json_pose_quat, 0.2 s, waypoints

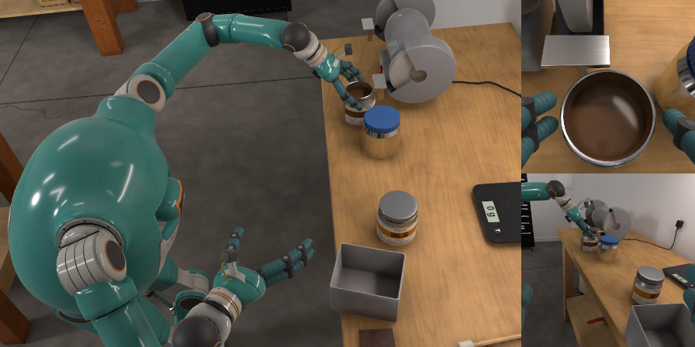R 411 -231 240, 46 87 -17, 88 -44 18, 126, tips 0 -75 146, 12 74 147, -12 74 147. L 619 353 92, 64 -5 -77, -7 -100 0, 90, tips 0 56 146, 12 -51 147, -12 -51 147. Camera 507 -811 1047, -11 68 -73, 99 2 -13
{"right": {"position": [0.411, -0.231, 0.240], "rotation": [0.279, -0.617, -0.451, -0.581], "gripper": 0.126, "thumb": [0.000, -0.075, 0.146], "index": [0.012, 0.074, 0.147], "middle": [-0.012, 0.074, 0.147]}, "left": {"position": [0.619, 0.353, 0.092], "rotation": [0.014, 0.940, -0.034, 0.340], "gripper": 0.090, "thumb": [0.000, 0.056, 0.146], "index": [0.012, -0.051, 0.147], "middle": [-0.012, -0.051, 0.147]}}

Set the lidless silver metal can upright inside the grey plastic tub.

{"left": {"gripper": 0.083, "thumb": [0.000, 0.052, 0.146], "index": [0.012, -0.047, 0.147], "middle": [-0.012, -0.047, 0.147]}}
